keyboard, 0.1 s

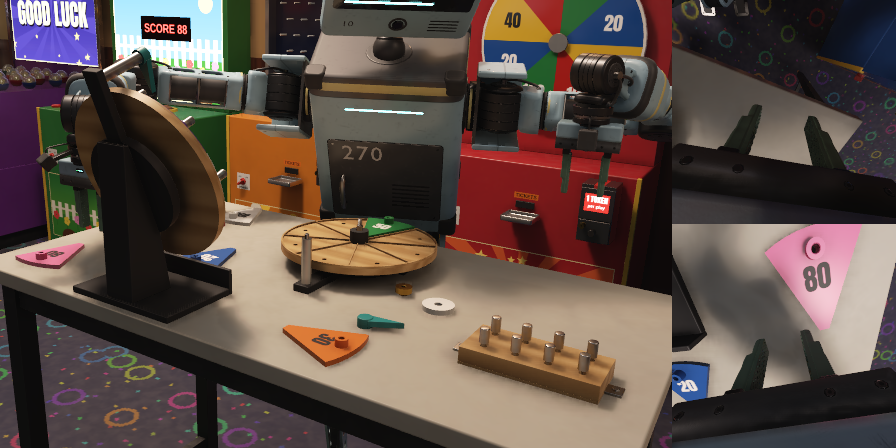R -452 398 1301, 1 100 2, -90 0 44, 40. L 466 298 1276, 0 100 0, 92 0 -40, 52. Base. Camera 1304, 1 29 96, 100 -3 0

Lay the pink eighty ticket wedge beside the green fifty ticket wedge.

R> a20 f1 s12
